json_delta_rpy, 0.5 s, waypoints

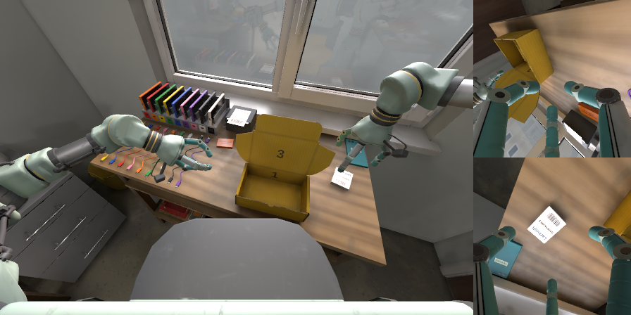R 464 -373 118, 0 0 -100, 31 95 0, 117, tips 0 -67 147, 58 33 147, -58 33 147. L 455 102 103, 5 -78 -62, -4 62 -79, 42, tips 0 29 146, 25 -15 147, -25 -14 147. Base. Head 0 49. Camera 103 0 536, 65 0 -76, 0 -100 0

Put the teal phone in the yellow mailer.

{"right": {"position": {"x": 106.5, "y": -107.3, "z": -62.7}, "rotation": {"roll": -0.2, "pitch": -0.2, "yaw": 0.3}, "grip": 0.83, "thumb": {"thumb_x": 0.0, "thumb_y": -0.2, "thumb_z": 0.0}, "index": {"index_x": 0.4, "index_y": 0.1, "index_z": -0.1}, "middle": {"middle_x": 0.1, "middle_y": -0.1, "middle_z": 0.4}}, "left": {"position": {"x": -0.1, "y": -0.1, "z": 0.0}, "rotation": {"roll": -0.1, "pitch": 0.0, "yaw": 0.0}, "thumb": {"thumb_x": 0.0, "thumb_y": 0.1, "thumb_z": 0.0}, "index": {"index_x": 0.1, "index_y": -0.2, "index_z": 0.1}, "middle": {"middle_x": -0.3, "middle_y": 0.7, "middle_z": 0.0}}, "base": {"forward": -0.2, "left": 0.3, "turn_left": 0.0}}
